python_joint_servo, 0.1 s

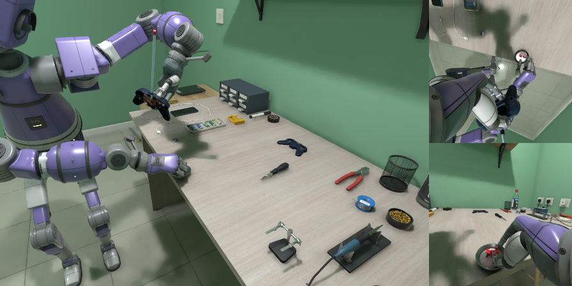R joints 93 -19 -91 62 -132 21 -131, 403 407 26, -23 57 -79, 62 71 33, 12, tips 14 26 125, 15 64 125, 6 44 74, -10 40 66. L joints 67 120 -34 108 151 -81 139, 372 364 278, 54 -75 -38, 57 0 82, 37, tips 15 -18 124, 21 -64 125, 4 -76 125, -12 -76 121. Torso joints 311. Camera 1074 158 550, -75 43 -50, 49 87 1
right.servo_j([1.630, -0.333, -1.590, 1.077, -2.309, 0.361, -2.292])
right.gripper.move(0.012)
right.move_thumb(0.014, 0.026, 0.125)
right.move_index(0.015, 0.064, 0.125)
right.move_middle(0.006, 0.044, 0.074)
right.move_ring(-0.010, 0.040, 0.066)
left.servo_j([1.177, 2.088, -0.601, 1.879, 2.639, -1.413, 2.421])
left.gripper.move(0.037)
left.move_thumb(0.015, -0.018, 0.124)
left.move_index(0.021, -0.064, 0.125)
left.move_middle(0.004, -0.076, 0.125)
left.move_ring(-0.012, -0.076, 0.121)
torso.move(0.311)

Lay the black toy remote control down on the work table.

right.servo_j([1.650, -0.303, -1.556, 1.155, -2.336, 0.417, -2.259])
right.gripper.move(0.016)
right.move_thumb(0.013, 0.024, 0.125)
left.gripper.move(0.022)
left.move_thumb(0.013, -0.048, 0.115)
left.move_index(0.021, -0.056, 0.123)
left.move_middle(0.004, -0.060, 0.119)
left.move_ring(-0.011, -0.070, 0.120)
